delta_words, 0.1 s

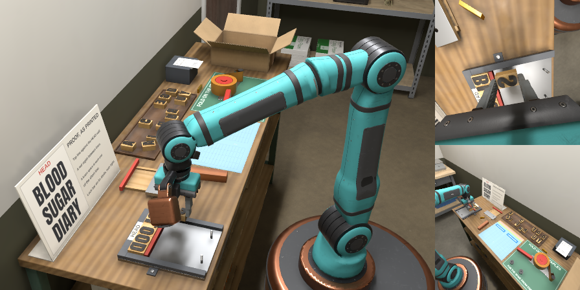R -85 868 945, 1 100 1, 96 0 -27, 44. Camera 942, 1 57 82, 100 -2 0

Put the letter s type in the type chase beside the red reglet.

R down 4 near 3 tipaway 0 close 11
